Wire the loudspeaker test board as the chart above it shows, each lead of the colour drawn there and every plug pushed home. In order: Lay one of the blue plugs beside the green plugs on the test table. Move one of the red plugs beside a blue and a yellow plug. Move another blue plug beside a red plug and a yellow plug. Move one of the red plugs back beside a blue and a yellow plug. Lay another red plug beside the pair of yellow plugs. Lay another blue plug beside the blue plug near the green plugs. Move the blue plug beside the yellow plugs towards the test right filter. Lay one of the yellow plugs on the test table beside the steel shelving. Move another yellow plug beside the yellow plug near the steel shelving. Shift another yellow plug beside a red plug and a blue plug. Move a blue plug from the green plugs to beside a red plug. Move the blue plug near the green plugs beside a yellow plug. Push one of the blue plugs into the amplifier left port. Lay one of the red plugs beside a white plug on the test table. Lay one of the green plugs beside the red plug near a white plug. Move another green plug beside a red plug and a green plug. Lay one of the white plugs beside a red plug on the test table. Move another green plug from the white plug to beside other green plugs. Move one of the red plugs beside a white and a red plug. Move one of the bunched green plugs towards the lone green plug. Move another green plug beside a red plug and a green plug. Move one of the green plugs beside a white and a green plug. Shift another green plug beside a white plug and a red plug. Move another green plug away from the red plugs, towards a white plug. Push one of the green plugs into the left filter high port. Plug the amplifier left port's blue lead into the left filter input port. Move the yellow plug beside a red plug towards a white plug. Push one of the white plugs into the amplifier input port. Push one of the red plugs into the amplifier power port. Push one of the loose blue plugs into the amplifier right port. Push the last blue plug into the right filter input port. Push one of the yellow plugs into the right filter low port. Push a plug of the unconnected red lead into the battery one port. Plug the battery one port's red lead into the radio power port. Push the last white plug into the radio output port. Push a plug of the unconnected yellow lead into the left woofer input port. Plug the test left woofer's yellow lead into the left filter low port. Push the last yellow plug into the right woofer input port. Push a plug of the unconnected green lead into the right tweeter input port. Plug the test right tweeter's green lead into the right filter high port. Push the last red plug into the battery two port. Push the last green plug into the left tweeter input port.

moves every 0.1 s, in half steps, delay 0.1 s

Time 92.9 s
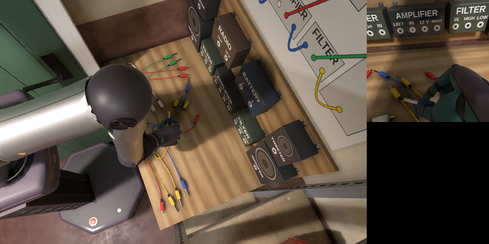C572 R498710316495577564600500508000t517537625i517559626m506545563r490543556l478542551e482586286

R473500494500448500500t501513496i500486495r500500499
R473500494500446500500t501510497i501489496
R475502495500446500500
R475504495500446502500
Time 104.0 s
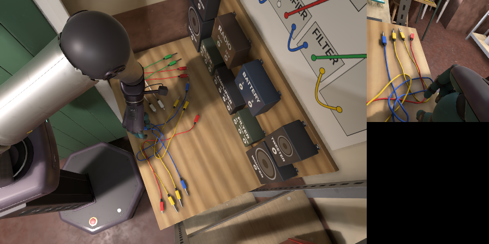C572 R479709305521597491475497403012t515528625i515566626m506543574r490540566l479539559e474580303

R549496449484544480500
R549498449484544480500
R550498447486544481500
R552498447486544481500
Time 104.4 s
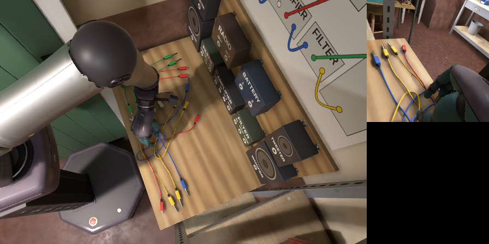C572 R487708297526594477452492412012t515528625i515566626m506543574r490540566l479539559e476583301

R552496447486544481500
R552498447484544478500
R552496447484544478500
R552498447484542476500
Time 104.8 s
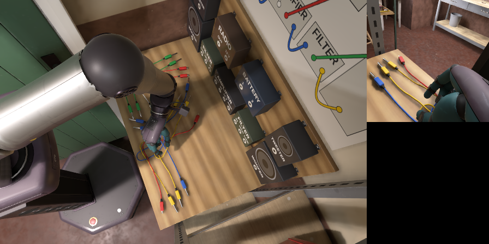C572 R495707289529588463432492427012t515528625i515566626m506543574r490540566l479539559e479586298

R552498447486542477500
R549498451486538479500
R544498456488534481500
R534498466491528486500
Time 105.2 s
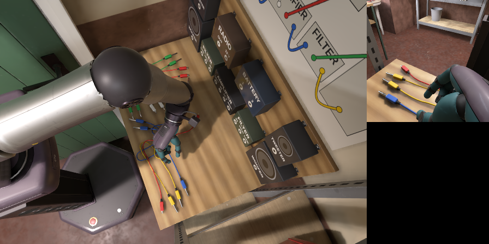C572 R503707281529581449417496445012t515528625i515566626m506543574r490540566l479539559e482591296

R524498474494520489500
R513498484
hold
hold
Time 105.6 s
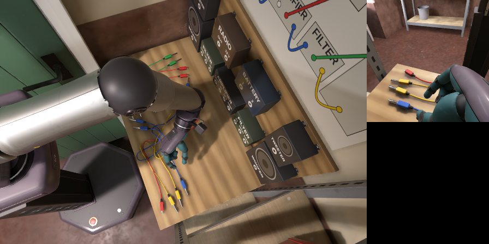C572 R508707276527577442410499456012t515528625i515566626m506543574r490540566l479539559e483593294

hold
hold
R500504492
R502512482
R505526464
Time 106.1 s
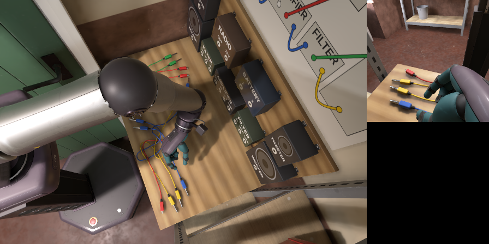C572 R508707275528577442410500457012t515528625i515566626m506543574r490540566l479539559e483594293

R507536448
R509544438
R511548437
R509550445
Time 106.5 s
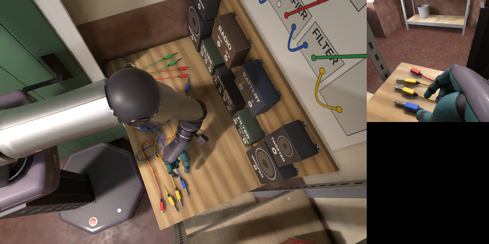C572 R510713268527577442410500457012t515528625i515566626m506543574r490540566l479539559e485597291

R509546457
R504542472e507536497
R503534484
R499526494
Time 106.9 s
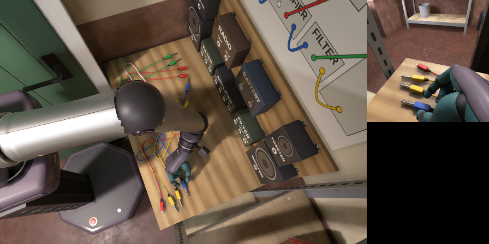C572 R511720261527577442410499457012t515528625i515566626m506543574r490540566l479539559e487603288

R498518498
hold
hold
hold
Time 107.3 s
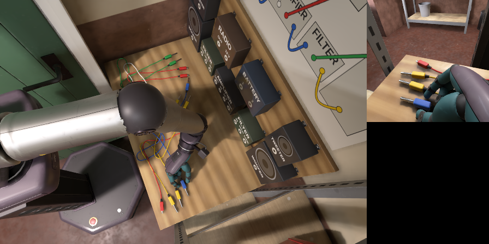C572 R511723261528577442410500456011t516528625i515566626m506543574r490540566l479539559e487606289

Rt499506500i500494500
hold
Rt499507500i500493500
Rt499506499i501492499
Rt499506499i501492499
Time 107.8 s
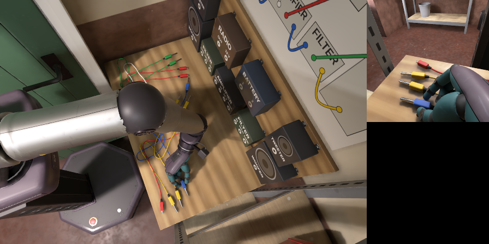C572 R511722261528577442410500457005t516533625i516562626m506543574r490540566l479539559e487606289

Ri500495499
Rt499509497i501490497m500500499l500500499
Rt500516494i502483493m500500497r500500497l500500497
Rt501522491i504477490l501500497
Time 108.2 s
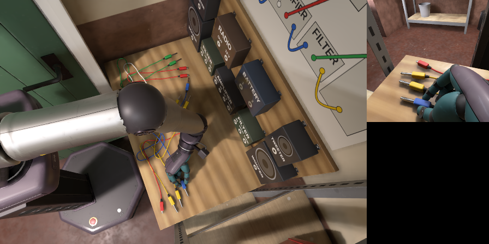C572 R511723261528577442410500457001t516535625i516559626m506543574r490540566l479539559e487606289

R500502500m500500497r500500497l501501497
R500500500m500500497r500500497l501501498
R500496500m500500497l501501498
R498488500m500500497r500500497l500500498
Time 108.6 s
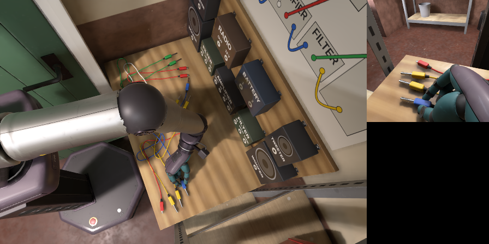C572 R511723261528577442410499457000t516536624i516558626m507544570r490540562l479540556e487606289

R498476502
R496466501t501515495i503484494m500500497r500501497l500500498
R495466503t500509497i501489496m500500497r500501497l500501498
R495472503t500510497m500500497l500501498
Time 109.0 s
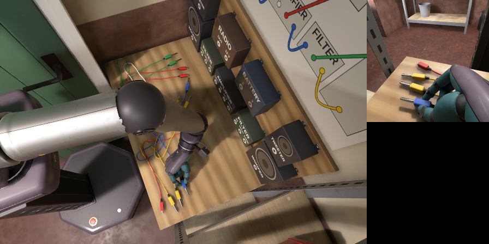C572 R511720261528577442410500456000t516536624i516558626m507544567r490540559l478540553e487604288

Rm500500497r500501498
Rt501511497m500501498l500501499
hold
Ri502490497m500501499r500502499
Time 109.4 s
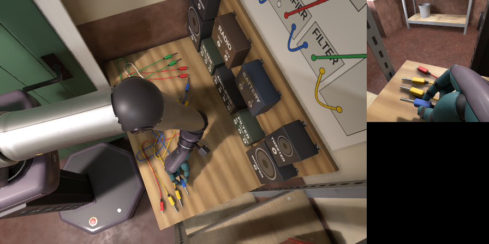C572 R511717262528577442410500457001t516535625i516558626m507544564r490541556l478541551e486601288

hold
hold
R502498502500496500500
R506498509500488500500
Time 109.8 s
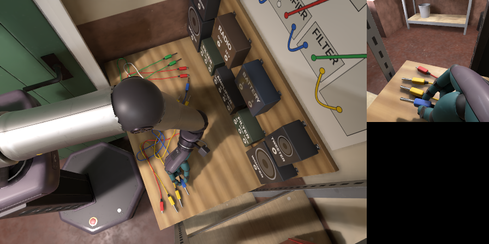C572 R511717262528577442410500457001t516536625i516559626m507545563r490543556l478542551e486601288

R512496521500476500500
R514494530500464500500
R517494536500456500500
R519496539500450500500
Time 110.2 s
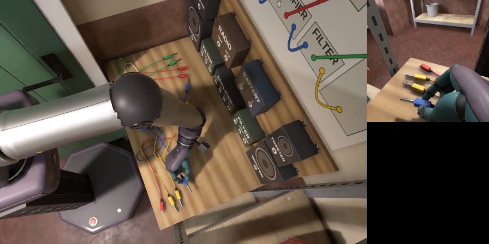C572 R513716264533577445415500448001t516536625i516559626m507545563r490543556l478542551e486600291

R516498540500448500500
R516498540500446498500
R514498540500446498500
R513498537500446500500
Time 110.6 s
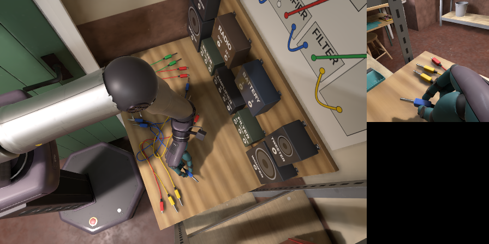C572 R516716271547577456432500427001t516536625i516559626m507545563r490543556l478542551e483597298

R511500535500448500500
R511500535500448500500
R512502533500448500500t502510497i501489496e477490544
R512504533500446500500e474492548
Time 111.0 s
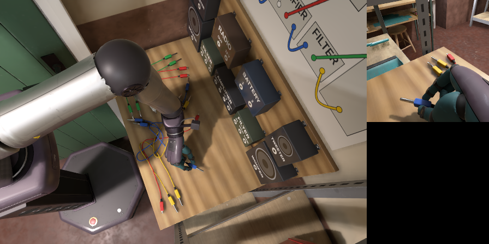C572 R519716278557577471455500411001t516536625i516559626m507545563r490543556l478542551e480595304

R512504533500446500500
R512506533500446500500
R512506533500448500500
R512508531500448500500
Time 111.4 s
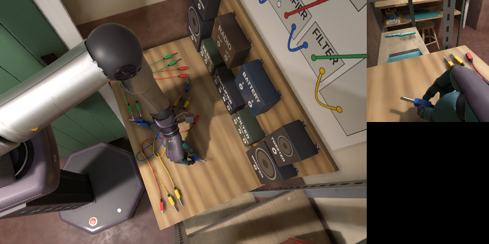C572 R521717284563577489483499401001t516535625i516558626m507545563r490543556l478542551e476594311

R512510529500450500500
R511514527500454500500
R514518521502466500500
R515522515502476500500
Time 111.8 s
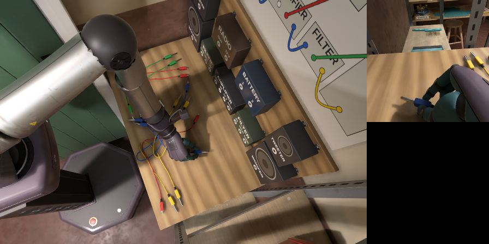C572 R524718289564577506510499400001t516535625i516558626m507545563r490543556l478542551e473595316

R516520510
R513518505t501508498i501492498
R508512500t500503499i500497499
Rt500499500i500501500
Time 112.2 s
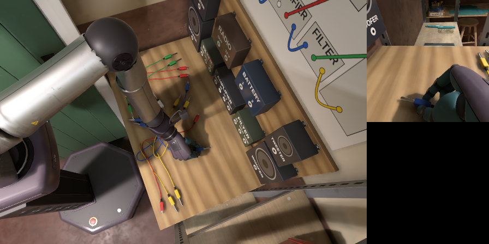C572 R526722292563577513520500402001t516535625i516559626m507545563r490543556l478542551e474598317

Rt500497500i500503500
Rt500495500i499505500
Rt499492499i499508499m500498503r500498504l501498502
Rt499492499i499509499m500499503l500499503
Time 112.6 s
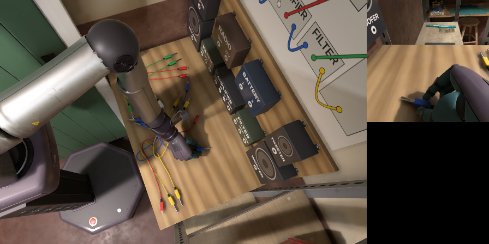C572 R527723292563577513520500402005t517533625i516560626m507545563r490543556l478542551e474599317

Rt498494500i499508500m500499508r500498507l501498506
R498498498t498496500m500500505r500500504l500499504
R498490498t499503500i500499500m499500507r500499506l501499505
R498480500t500512498i501490498m499500502r500500502l501500501
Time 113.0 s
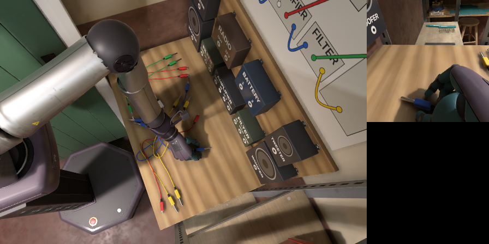C572 R527723292563577513520500402016t516525624i515569625m507543569r490541562l478539556e474599317

R494458499t502519495i503482495m500500498r500500498l501501498
R490440498t502518495i503483495r500500497l501500497
R485434495t499492502i499507502m500500502r500500502l500500502
R485442495m500500502r500499503
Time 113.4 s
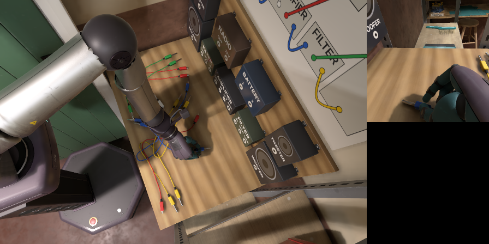C572 R526718292563577513520500402000t517541620i517554621m506543569r490541562l479540556e473594316

R489460496m500500502
Rm500500502r500500501l500500501
hold
Rt500499500m500500502
